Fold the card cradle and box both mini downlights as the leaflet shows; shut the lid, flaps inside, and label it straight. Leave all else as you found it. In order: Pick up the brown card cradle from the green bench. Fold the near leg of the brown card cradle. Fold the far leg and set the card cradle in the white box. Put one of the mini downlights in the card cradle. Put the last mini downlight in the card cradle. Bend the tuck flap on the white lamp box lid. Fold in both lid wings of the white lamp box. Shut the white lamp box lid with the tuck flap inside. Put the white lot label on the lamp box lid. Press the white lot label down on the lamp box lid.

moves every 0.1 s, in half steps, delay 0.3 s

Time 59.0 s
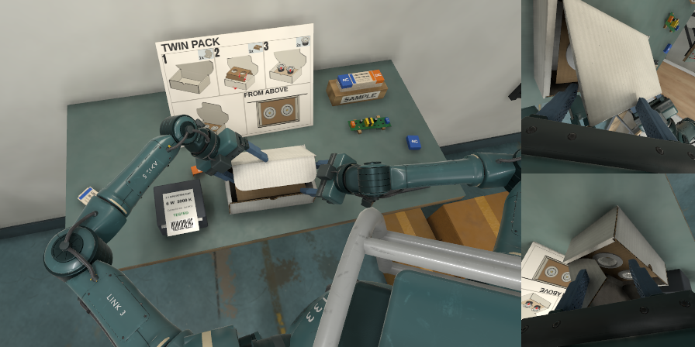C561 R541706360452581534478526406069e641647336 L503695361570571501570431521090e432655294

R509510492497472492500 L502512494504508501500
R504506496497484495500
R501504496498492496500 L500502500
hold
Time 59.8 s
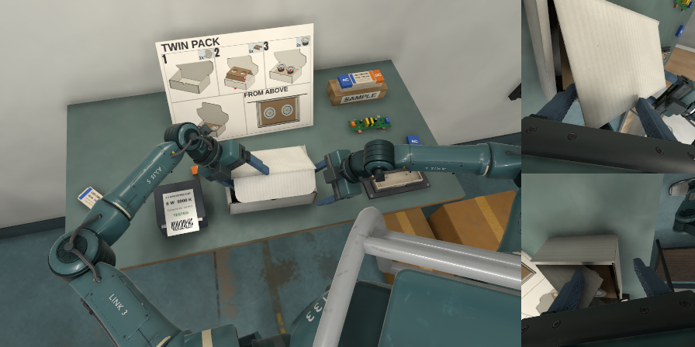C561 R545710357454588510521522405076e642644336 L503700359569572497572431509090e432657294

R509450514461512490500 L490500499498498517500
R512426529463510491500 L490502499498500517500
R512426540480504496505 L494502500
R495440541491500498500e481476510
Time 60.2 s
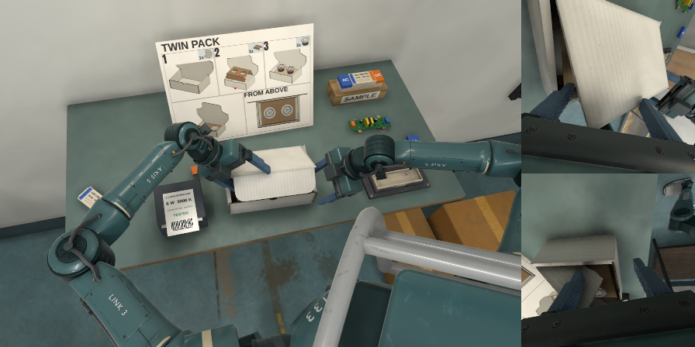C561 R546705359457590500519509402075e641642337 L502699359565576497575435510101e432655294

R467452537491500498514e457478521
R429476520487500497500e423488536
R398498503484500497511e400502540
R397520489484500497500e401508533
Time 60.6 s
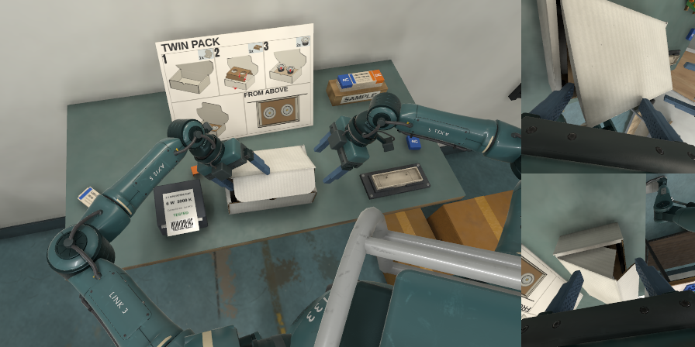C561 R544692366459590490517497402089e635637340 L502699358563578496578438511101e432654295

R418532484486502498503
R451536480491502498500
R477532477500500500500
R493526481
